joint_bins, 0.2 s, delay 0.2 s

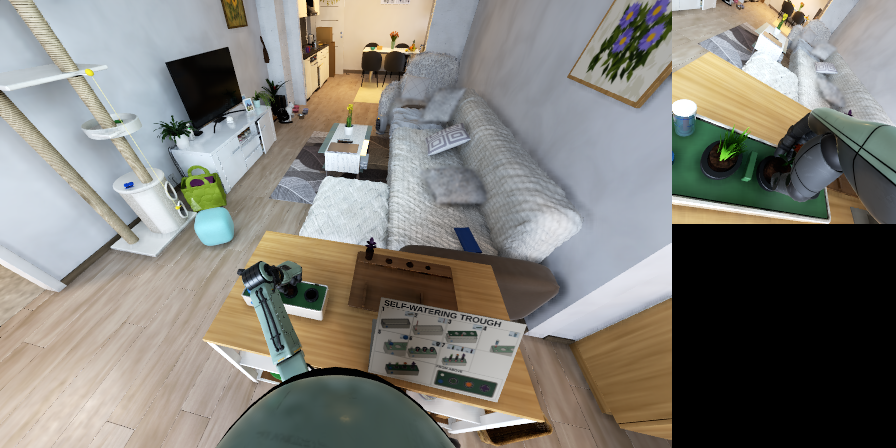R joints -29 13 99 -29 -92 51, 603 187 128, -5 1 -100, 88 -47 -4, 23, tips 18 33 148, 31 74 150, 8 76 149, -14 52 68. Torso joints 705. Base. Camera 137 0 930, 71 0 -70, 0 -100 0

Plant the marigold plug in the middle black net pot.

128 128 127 128 129 129 18 128 128 128 128 128 128 128 128 128 128 128 128 128 128 128 128
